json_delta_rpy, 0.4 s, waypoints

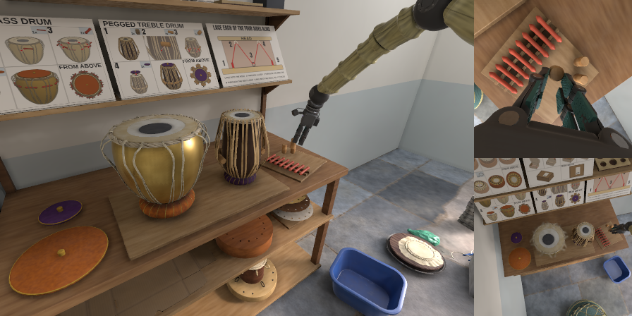R 907 -554 129, 24 10 -97, 48 -88 3, 25. Base. Camera 347 424 581, 63 -62 -46, -70 -72 1

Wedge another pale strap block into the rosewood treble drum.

{"arm": {"position": {"x": -90.1, "y": 132.2, "z": 21.3}, "rotation": {"roll": -15.4, "pitch": -20.6, "yaw": -0.8}, "grip": 0.13}, "base": {"forward": 0.2, "left": 0.0, "turn_left": 0.0}}
